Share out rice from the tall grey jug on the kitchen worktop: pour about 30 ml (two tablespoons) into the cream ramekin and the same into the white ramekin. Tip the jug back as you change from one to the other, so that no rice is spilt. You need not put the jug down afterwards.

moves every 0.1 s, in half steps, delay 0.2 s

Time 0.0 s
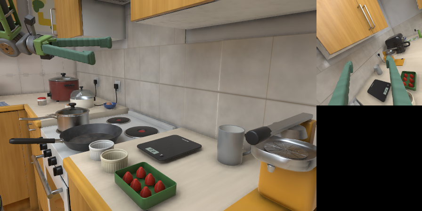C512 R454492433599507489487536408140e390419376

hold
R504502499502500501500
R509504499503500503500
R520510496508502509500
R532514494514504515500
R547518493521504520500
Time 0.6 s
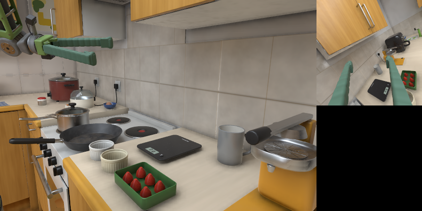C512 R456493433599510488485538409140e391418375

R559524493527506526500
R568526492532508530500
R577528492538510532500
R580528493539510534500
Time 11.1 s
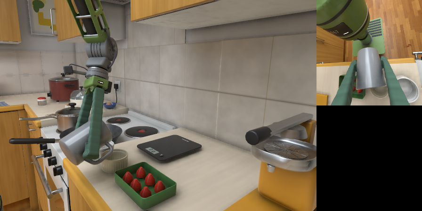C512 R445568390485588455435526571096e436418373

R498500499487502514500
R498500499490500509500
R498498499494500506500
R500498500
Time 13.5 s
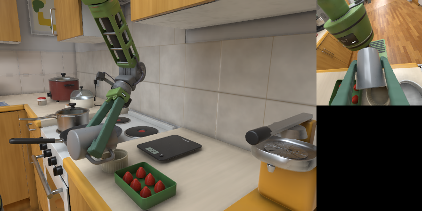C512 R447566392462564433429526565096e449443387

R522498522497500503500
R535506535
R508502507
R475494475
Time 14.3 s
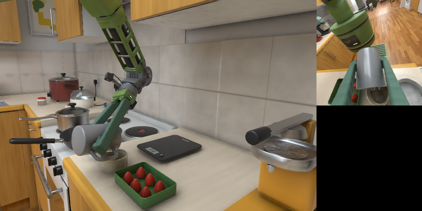C512 R451566396460560431428525564096e452451389

R489494490
R523502525
R511502510497500501500
R474494472
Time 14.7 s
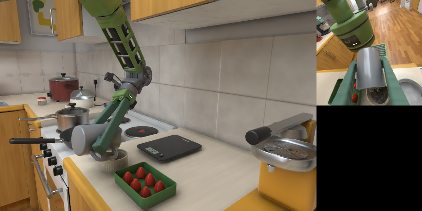C512 R451566396460560431428525564096e452451389

R467488468
hold
R503500503
hold
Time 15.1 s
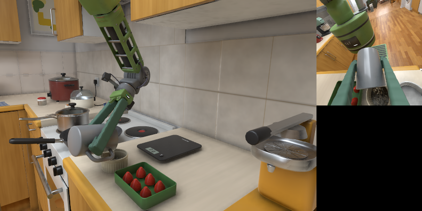C512 R447565392460560431427526564096e450447388

hold
hold
hold
hold
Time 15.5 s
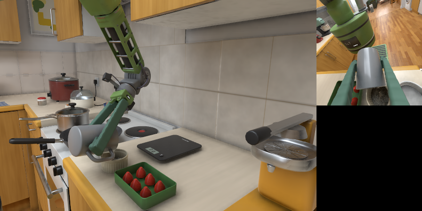C512 R447565392460560430427526564096e450447388

hold
hold
R500502500504500495500
R498506499509500492500
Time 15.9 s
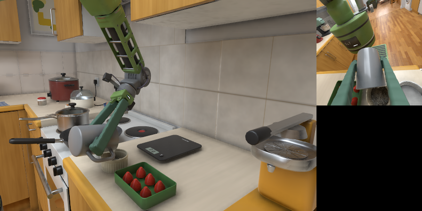C512 R447565392460559430427526564096e450447388

R499508497512500489500
R499512497515500486500
R498510499512500489500
R498504499507500492500
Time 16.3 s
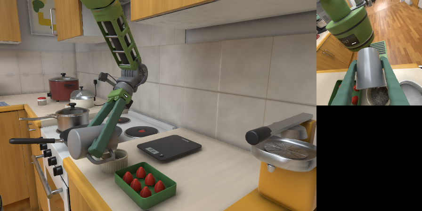C512 R447567392465568436430526566096e448440386

hold
hold
R500498500
hold
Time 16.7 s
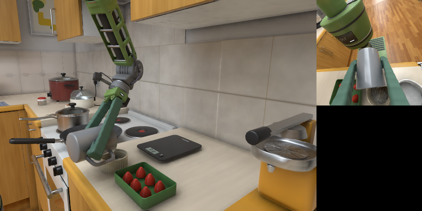C512 R446568392467571438430526567096e446437384

hold
R500498500503500497500
R500498500508500494500
R498498499515500488500
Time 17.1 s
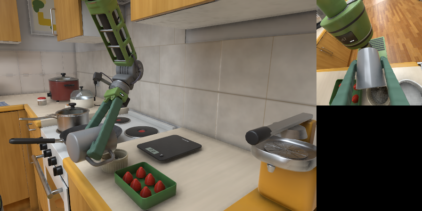C512 R446568392467572438431526567096e446437384

R498498499518500483500
R500498500522500478500
R502496501525500475500
R501492503526500473500
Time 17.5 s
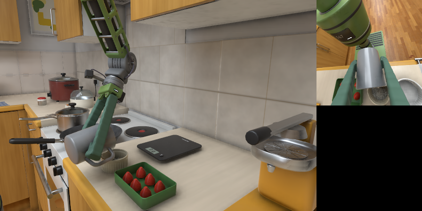C512 R446569391477583449434525571096e441426378

R501490503526500473500
R503488505526500473500
R504488508525500475500
R497486516525502475500
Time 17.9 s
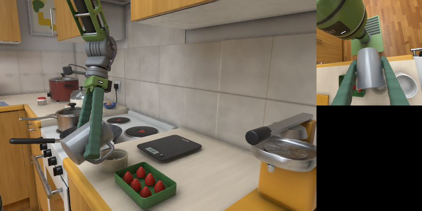C512 R447567392496594467439523576096e431411366

R487486527525504475500
R469488547520508479500
R455492563513512487500
R448496571506514496500
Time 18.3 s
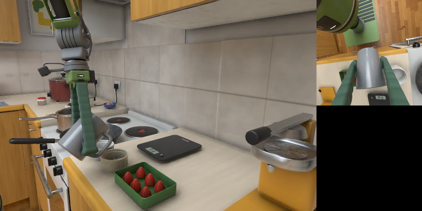C512 R443565398513598485446520582096e421404358

R445500568499514504500
R448502559492514512500
R454506550487512521500
R469510530482506528500
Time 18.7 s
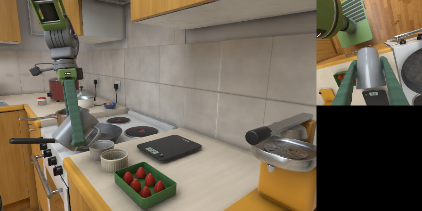C512 R432565412511598482455521587096e416409367

R482510509481502532500
R492508499480502533500
R497506497480502533500
R499506497481500532500
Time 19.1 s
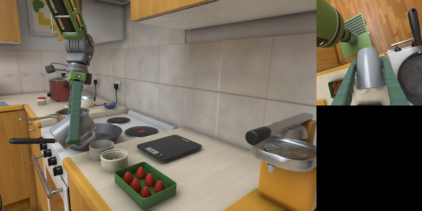C512 R426567416489594467452524585096e423420378

R499504497480500529500
R499502497483500524500
R500502500487500519500
R501500498492500512500
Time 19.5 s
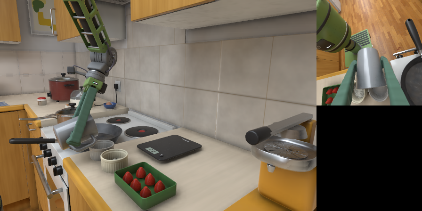C512 R426569416468582453446525581096e432433387

R499500497496500507500
R500498500
hold
hold
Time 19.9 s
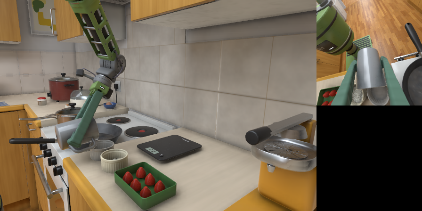C512 R426569416464579450445526580096e435438389

hold
hold
hold
hold
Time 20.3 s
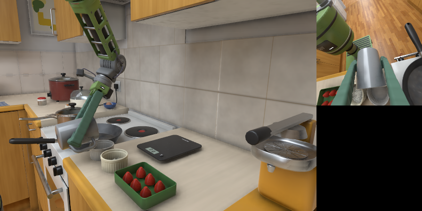C512 R426569416464579450445526580096e435438389

hold
R500498500497500503500
R503496499496500507500
R504494499492500510500
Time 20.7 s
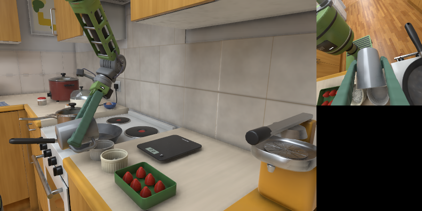C512 R426569416463578449445526579096e435439390

R504492499489502513500
R504490501488500517500
R504488501487500519500
R504486501487500519500
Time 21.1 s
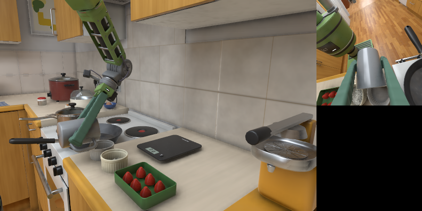C512 R427567416456570444443526578096e440447393

R504484501488500517500
R503488503492500512500
R505494504496500507500
R526502517
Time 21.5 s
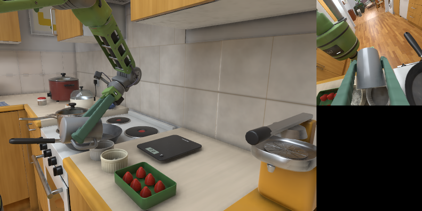C512 R428565416448559438439525575096e444457396

R541508529
R509500505
R471492480
R490494492501500498500
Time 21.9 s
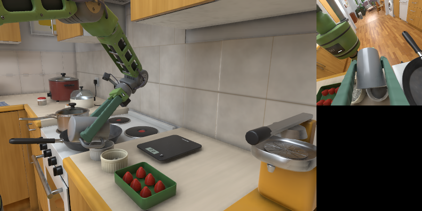C512 R431565418447557438439525575096e446463397

R527504520
R512502508
R473492480
R488494492
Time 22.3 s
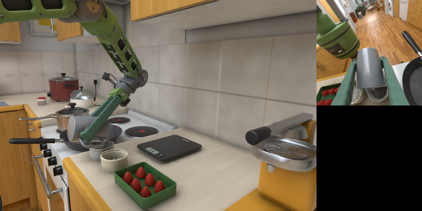C512 R433566420447557437439526575096e446463397

R527504520
R514504509
R473494480
R488494492
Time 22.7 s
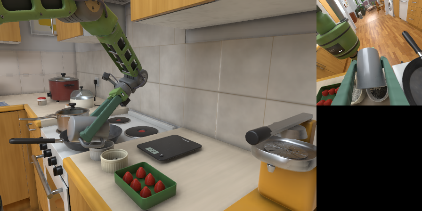C512 R433566420447557437439526575096e447464397

R527502520
R514502509
R468492476
R463488473
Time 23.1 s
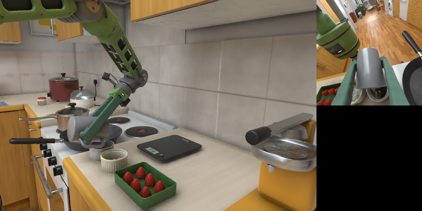C512 R433566420447557437439526575096e447463397

R488494492
hold
hold
hold
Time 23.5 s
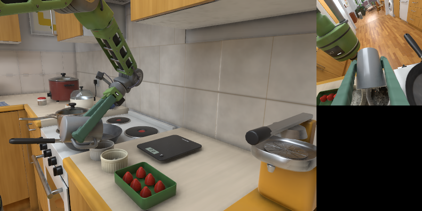C512 R428565416447557438439526575096e444458396

hold
hold
hold
hold
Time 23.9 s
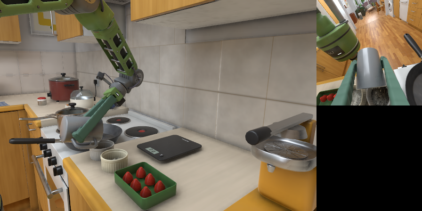C512 R428564416447557438439526575096e444458396

hold
hold
hold
R500502500504500495500
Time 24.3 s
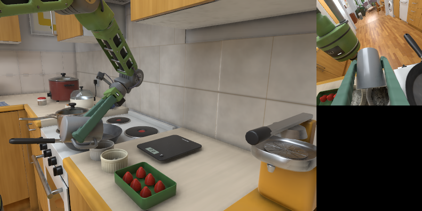C512 R428564416447558438439526575096e444458396

R498506499507500492500
R496508499509500486500
R496510499512500483500
R499508497511500487500
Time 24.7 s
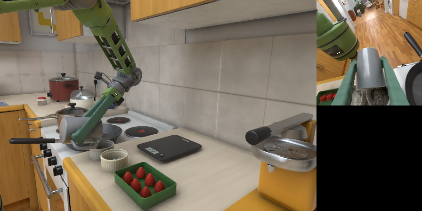C512 R427566416450563440441526576096e443453395

R499504497507500492500
R500502500
hold
hold
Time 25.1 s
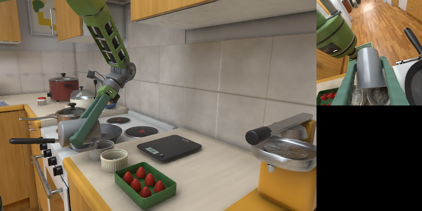C512 R427568415455569444443526578096e440447393

hold
hold
R500498500501500496500
R500500500505500491500
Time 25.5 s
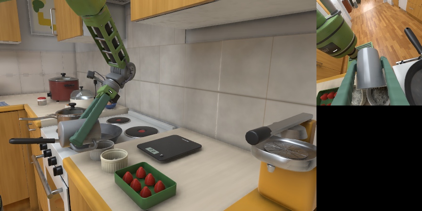C512 R427568416455569444443526578096e440448393

R498500499511500485500
R498500499516500478500
R500498500520498473500
R500498500520498471500
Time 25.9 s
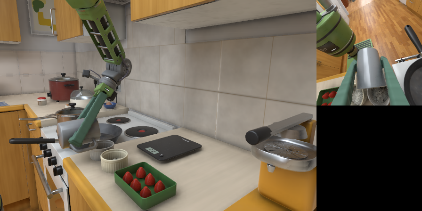C512 R427569415465580451446526580096e436439389

R501494503521500469500
R503492503521500469500
R503490503523500470500
R506488502523500470500
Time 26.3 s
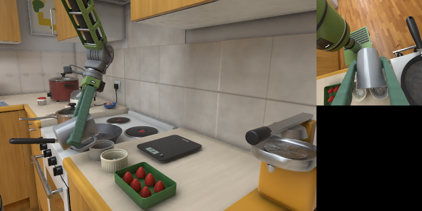C512 R427568416482591463451524584096e427423380

R512486496521498469500
R519486487521496469500
R534488467517492474500
R550490445513488481500
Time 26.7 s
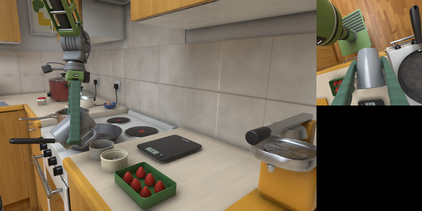C512 R430566415505598480455520587096e418411369

R557494433507486492500
R555496430498486499500
R550502434489486509500
R541506442480488516500
